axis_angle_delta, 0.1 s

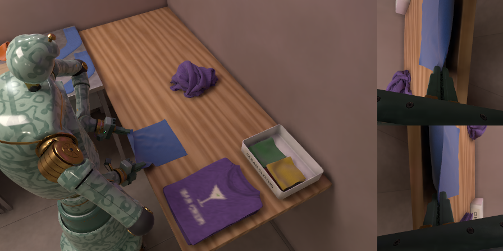R 309 -102 836, 83 33 -46, 42 18 89, 2. L 314 115 834, 83 -31 -47, -44 16 -88, 2. Base. Camera 191 -871 1984, 27 58 -77, 89 -45 -3

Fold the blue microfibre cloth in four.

right position: 0.0 0.0 0.0; rotation: -0.04 -0.92 0.39 0.1; gripper: 0.0
left position: -0.6 0.1 -0.3; rotation: -0.06 0.95 0.30 0.1; gripper: 2.5
base: 0.0 0.0 0.0
